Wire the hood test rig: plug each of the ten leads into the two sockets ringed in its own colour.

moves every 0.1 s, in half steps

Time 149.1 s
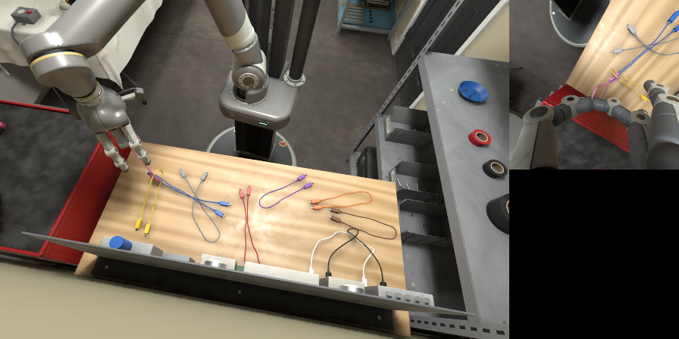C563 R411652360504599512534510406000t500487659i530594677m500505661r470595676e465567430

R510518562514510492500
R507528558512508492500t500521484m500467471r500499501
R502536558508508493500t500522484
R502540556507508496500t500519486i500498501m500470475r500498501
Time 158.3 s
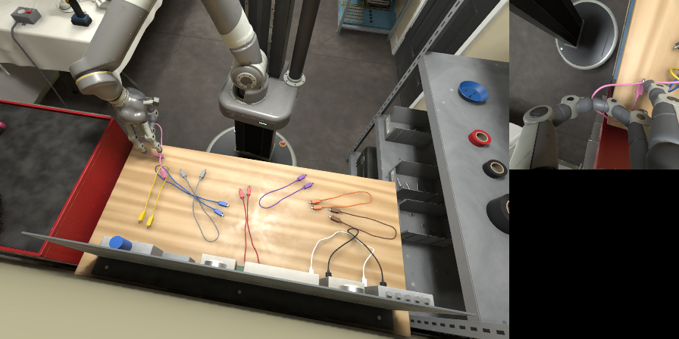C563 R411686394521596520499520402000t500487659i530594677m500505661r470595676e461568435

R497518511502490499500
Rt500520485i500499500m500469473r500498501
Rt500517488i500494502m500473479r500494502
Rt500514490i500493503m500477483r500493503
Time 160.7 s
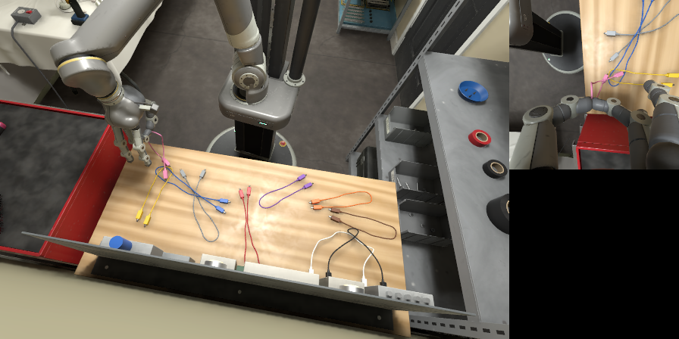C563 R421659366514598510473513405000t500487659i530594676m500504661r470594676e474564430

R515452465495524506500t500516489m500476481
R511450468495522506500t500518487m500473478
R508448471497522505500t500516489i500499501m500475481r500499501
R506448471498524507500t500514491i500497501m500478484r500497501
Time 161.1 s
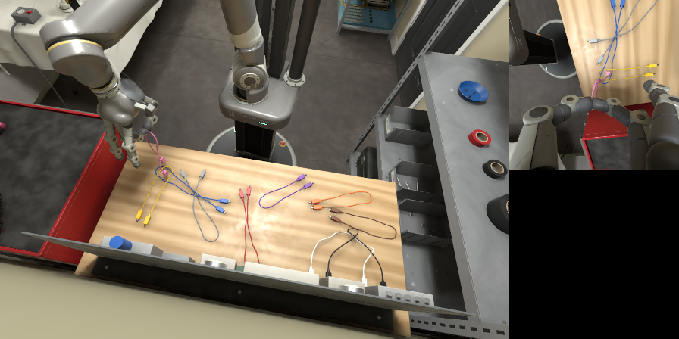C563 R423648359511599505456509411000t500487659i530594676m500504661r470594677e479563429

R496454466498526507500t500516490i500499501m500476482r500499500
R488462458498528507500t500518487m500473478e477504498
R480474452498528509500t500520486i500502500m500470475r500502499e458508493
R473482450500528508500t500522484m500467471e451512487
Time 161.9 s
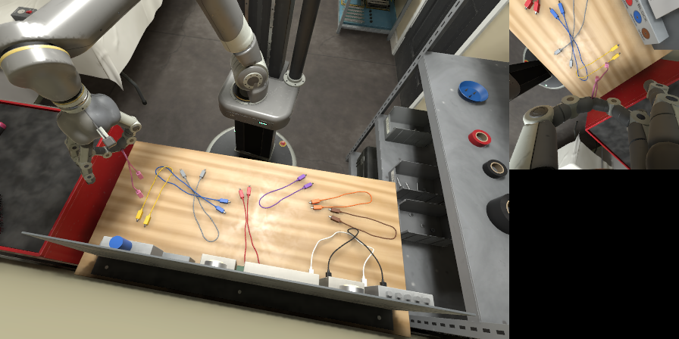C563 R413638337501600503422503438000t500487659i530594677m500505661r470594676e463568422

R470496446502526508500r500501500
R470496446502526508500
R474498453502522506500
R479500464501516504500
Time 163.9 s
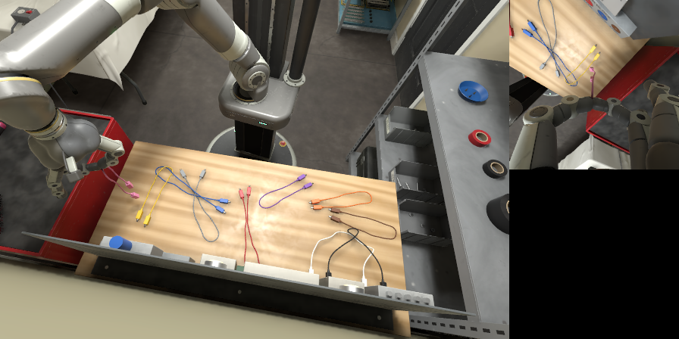C563 R406638325497600506410500456000t500487659i530594676m500505662r470594677e453576408

hold
hold
hold
hold
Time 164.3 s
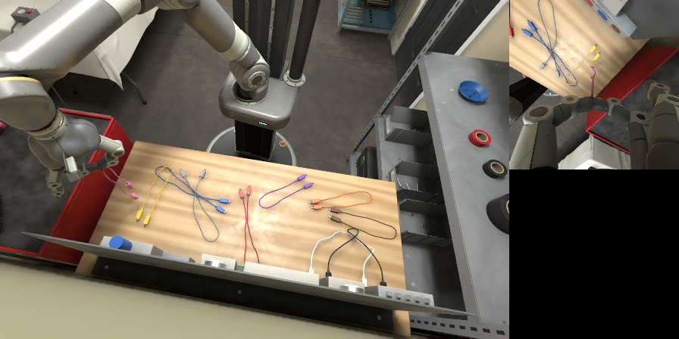C563 R406638325497600506410500456000t500487659i530594676m500505662r470594677e453576408

hold
hold
hold
R491510496500494500500
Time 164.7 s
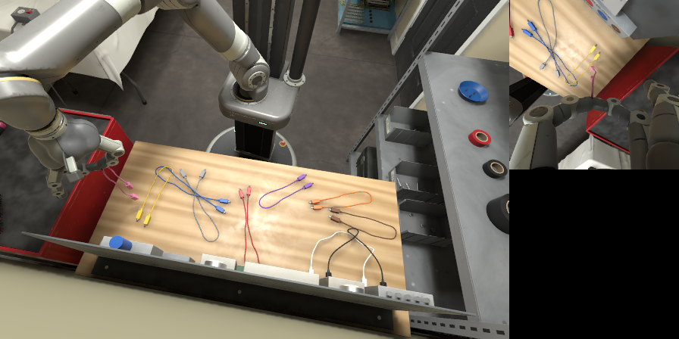C563 R406638325497600506410500456000t500487659i530594676m500505662r470594677e453576408

R479522492502488499500
R469536492502480501500
R466546499503474503500
R474546518501470504500t500513491m500480485e483504520
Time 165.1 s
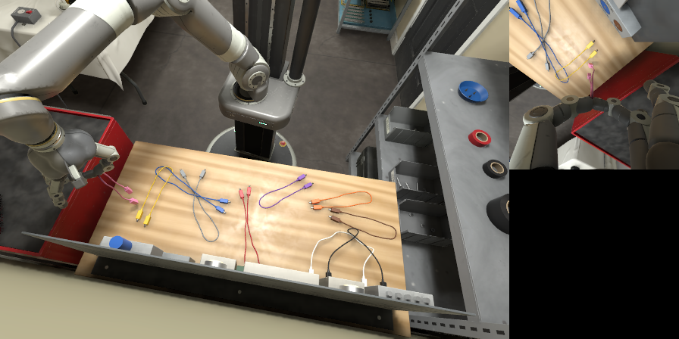C563 R399647324495600508419500441000t500487659i530594676m500505662r470594677e448579406

R481544535501470504500t500515490m500476482r500500499
R493538548501476504500t500517488m500473479
R504532551501478504500t500519486m500471476
R507532554501480502500t500521484m500468472r500501500
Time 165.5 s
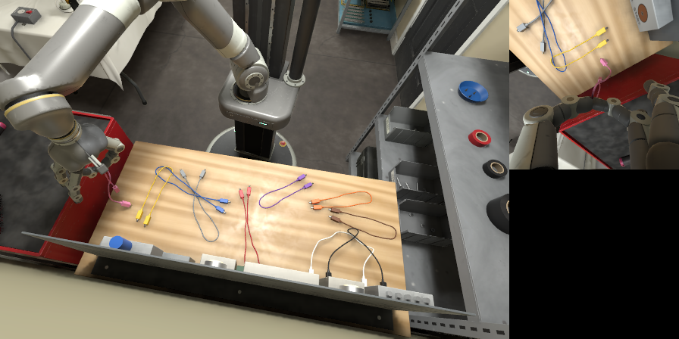C563 R398655334491599507432499427000t500487659i530594676m500504661r470594676e450576415

R505534555501482502500t500523483m500466469
R507534552501482502500
R509536552501482502500
R507538552501482502500
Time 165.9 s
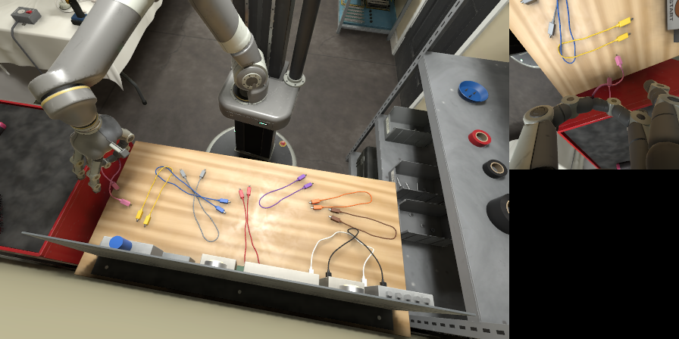C563 R400663346488599506443498418000t500487659i530594676m500505661r470595676e456571424

R506538550501484502500
R508540548501484502500e524486526
R507542546501484502500t500522484m500467471r500499500e522488525
R505542546501484502500t500519486i500498501m500471476r500497501e522490519
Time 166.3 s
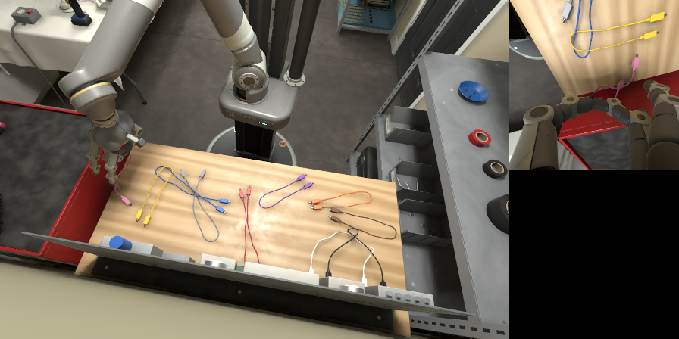C563 R401673357485599504454497411000t500487659i530594676m500505661r470594676e462568429

R506544544501484502500t500520485i500499501m500469474r500499500e523492516
R508546541499484502500t500518487m500472477r500499500e518494513
R505548540499484502500t500516489i500499500m500475481
R505550538501486502500t500514491m500478484
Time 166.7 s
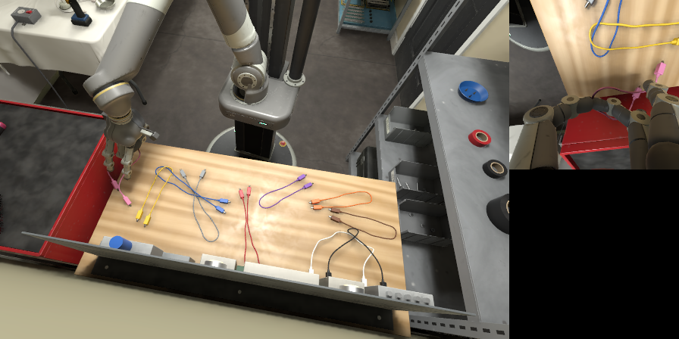C563 R402683366483599502466496406000t500487659i530593677m500505661r470593677e466566432

R506552536501486502500t500512492m500481487
R504554530501486502500i500501500r500501500
R506554527501490502500t500514491m500478484
R504548520500492500500t500512492i500501500m500481487
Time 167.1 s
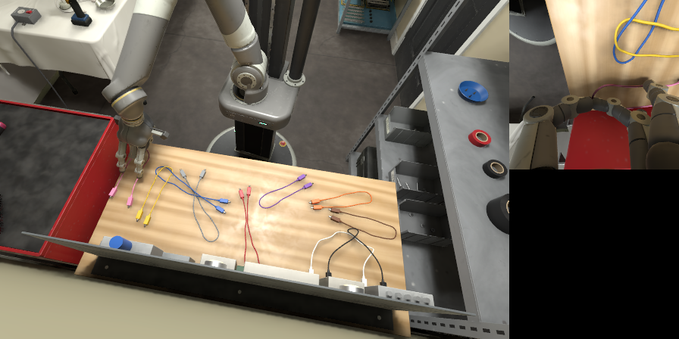C563 R403695373482598501474496403000t500487659i530593677m500505662r470594677e465567433

R501534512t500514491m500478484
R502518506
Rt500512492m500481487
Rt500513491m500480485
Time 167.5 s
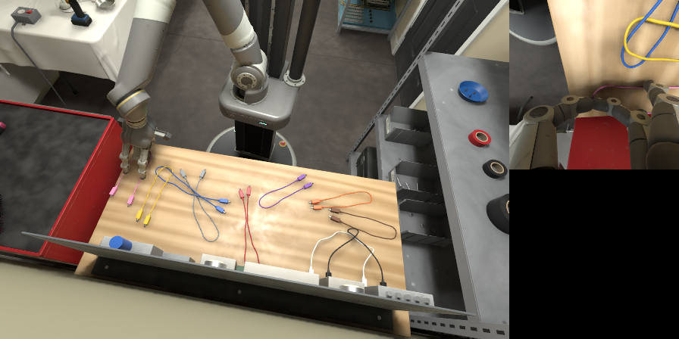C563 R404699374482598500475496403000t500487659i530594677m500505662r470594677e462567434

hold
R500498500t500512492m500481487
R509490495
R521480492r500501500
R532468487
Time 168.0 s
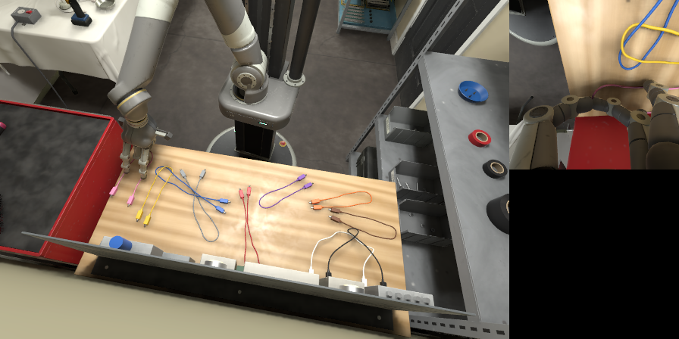C563 R406696373482598500475496403000t500487659i530594677m500505662r470594677e465566433

R537460483
R540458480
R539458478500502500500t500514490i500501499m500478483
R539458476t500516489m500475481
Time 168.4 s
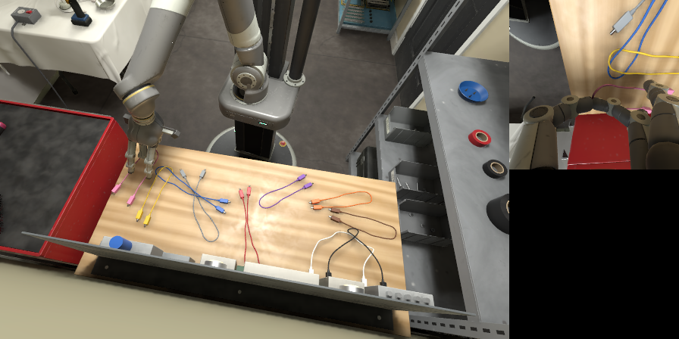C563 R414687369482598500475496403000t500487659i530594677m500505662r470595677e478563431

R538460474500504500500t500518487m500472477
R539462470t500520485m500469474
R539464468499506498500i500499501r500499500
R536464467499508498500t500517488i500497501m500474479r500498501
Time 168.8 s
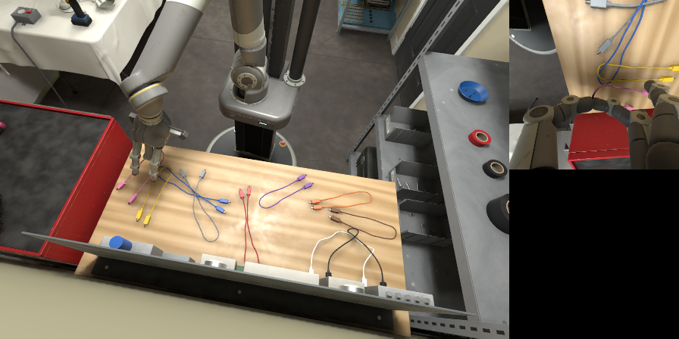C563 R423679362481598501472495404000t500487659i530595676m500504661r470594677e489562429

R532468468499508498500t500516489m500475481r500498501
R518482482500508500500t500512492i500497501m500480486r500497501
R498498501500508500500i500500501m500481487r500499500
R479514521499508498500i500501500r500500499
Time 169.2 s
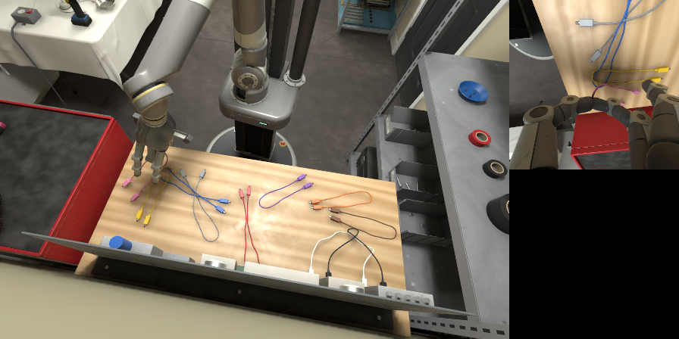C563 R427674358482598502466495406000t500487659i530592677m500505662r470591678e491562429

R464524535499510498500t500512492i500502499r500502499
R461528538500510500500r500502499
R461530538500508500500
R463532538500508500500
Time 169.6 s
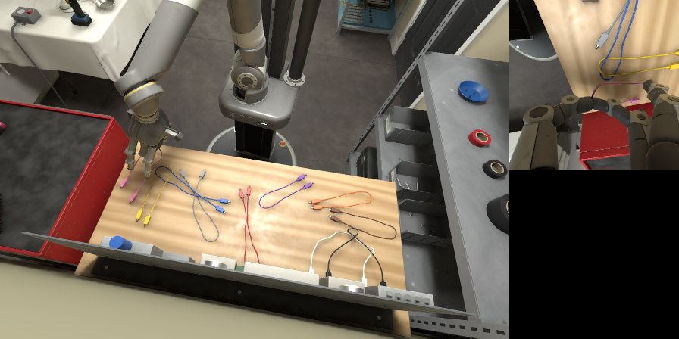C563 R419680366483598503459496409000t500487659i530593676m500505662r470593677e485562430

R462534536501510502500i500501500r500501500e458504512
R463536531501510502500
R465540529500510500500
R469546523500508500500t500513491m500480485
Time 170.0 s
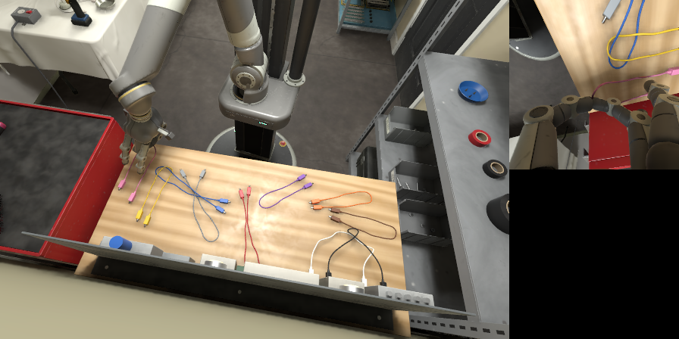C563 R411689374483598504452496412000t500487659i530595676m500505662r470594676e474564433

R474548518501508502500t500515490m500476482
R482542511t500517488m500473479
R490532507500502500500t500519486m500471475
R497518503t500521484m500468472
